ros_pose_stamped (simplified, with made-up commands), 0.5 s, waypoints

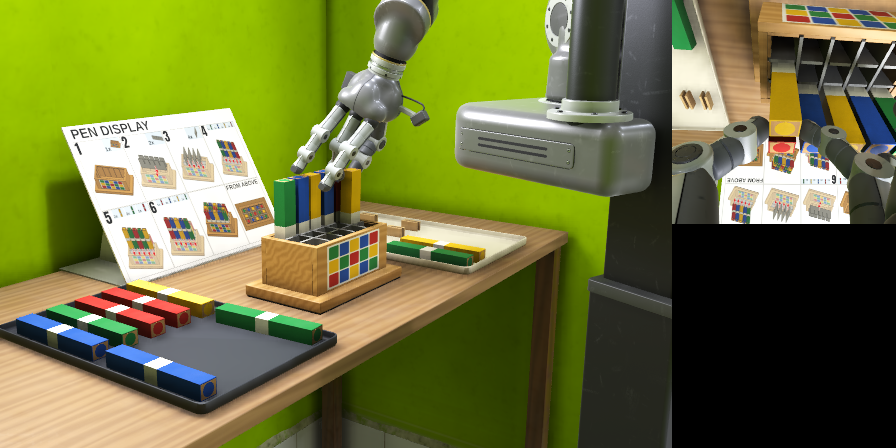R 494 103 197, 33 18 -93, -38 92 4, 24, tips 0 -25 176, 30 105 171, 0 23 178, -30 105 171. Base. Camera -644 863 433, 82 -53 -24, -54 -84 0
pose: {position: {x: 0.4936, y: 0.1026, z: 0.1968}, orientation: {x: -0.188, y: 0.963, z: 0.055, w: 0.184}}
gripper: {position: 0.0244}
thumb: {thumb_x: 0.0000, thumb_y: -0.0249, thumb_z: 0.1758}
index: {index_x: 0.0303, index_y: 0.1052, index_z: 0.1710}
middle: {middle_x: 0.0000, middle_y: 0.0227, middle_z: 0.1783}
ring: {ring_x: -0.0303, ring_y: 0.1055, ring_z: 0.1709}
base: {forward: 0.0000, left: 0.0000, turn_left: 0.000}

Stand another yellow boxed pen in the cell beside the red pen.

pose: {position: {x: 0.4936, y: 0.1026, z: 0.1970}, orientation: {x: -0.188, y: 0.963, z: 0.055, w: 0.184}}
gripper: {position: 0.0345}
thumb: {thumb_x: 0.0000, thumb_y: -0.0293, thumb_z: 0.1760}
index: {index_x: 0.0303, index_y: 0.1102, index_z: 0.1681}
middle: {middle_x: 0.0000, middle_y: 0.0280, middle_z: 0.1786}
ring: {ring_x: -0.0303, ring_y: 0.1105, ring_z: 0.1680}
